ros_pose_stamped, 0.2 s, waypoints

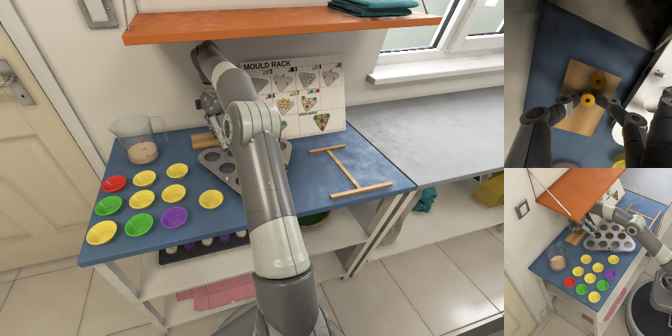R 738 -162 794, -1 0 -100, -100 -5 1, 25, tips 0 -26 176, 30 125 157, 0 22 178, -30 125 157. Base. Head -31 42. Camera 11 114 1299, 63 -38 -67, -52 -86 0
pose: {position: {x: 0.7377, y: -0.1619, z: 0.7940}, orientation: {x: 0.725, y: -0.689, z: -0.004, w: 0.005}}
gripper: {position: 0.0252}
thumb: {thumb_x: 0.0000, thumb_y: -0.0261, thumb_z: 0.1758}
index: {index_x: 0.0303, index_y: 0.1248, index_z: 0.1570}
middle: {middle_x: 0.0000, middle_y: 0.0225, middle_z: 0.1782}
ring: {ring_x: -0.0303, ring_y: 0.1246, ring_z: 0.1570}
base: {forward: 0.0000, left: 0.0000, turn_left: 0.000}
head: {pan: -0.542, tilt: 0.737}

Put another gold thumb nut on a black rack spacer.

pose: {position: {x: 0.7375, y: -0.1621, z: 0.7929}, orientation: {x: 0.725, y: -0.689, z: -0.006, w: 0.006}}
gripper: {position: 0.0082}
thumb: {thumb_x: 0.0000, thumb_y: -0.0210, thumb_z: 0.1744}
index: {index_x: 0.0303, index_y: 0.1208, index_z: 0.1600}
middle: {middle_x: 0.0000, middle_y: 0.0141, middle_z: 0.1753}
ring: {ring_x: -0.0303, ring_y: 0.1196, ring_z: 0.1610}
base: {forward: -0.0001, left: 0.0000, turn_left: 0.000}
head: {pan: -0.540, tilt: 0.737}
